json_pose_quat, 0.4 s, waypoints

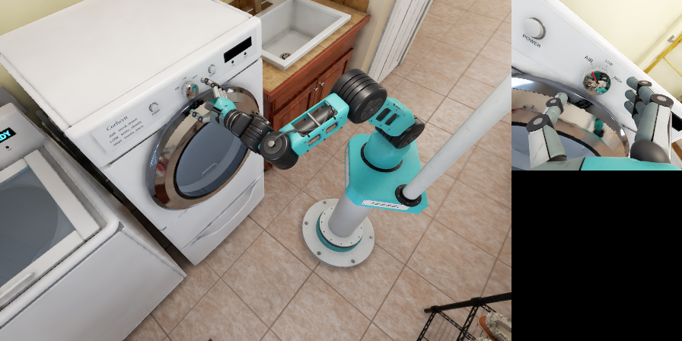R 662 143 1257, 84 -54 0, -42 -65 63, 80, tips 0 -49 122, 19 46 123, 0 46 123, -19 46 123. Camera 384 700 1785, 12 -53 -84, -98 -17 -4
{"arm": {"position": [0.662, 0.143, 1.257], "rotation": [0.416, 0.706, 0.041, 0.572], "gripper": 0.080, "thumb": [0.000, -0.049, 0.122], "index": [0.019, 0.046, 0.123], "middle": [0.000, 0.046, 0.123], "ring": [-0.019, 0.046, 0.123]}}

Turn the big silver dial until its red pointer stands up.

{"arm": {"position": [0.690, 0.129, 1.259], "gripper": 0.052, "thumb": [0.000, -0.038, 0.122], "index": [0.019, 0.028, 0.123], "middle": [0.000, 0.028, 0.123], "ring": [-0.019, 0.029, 0.123]}}
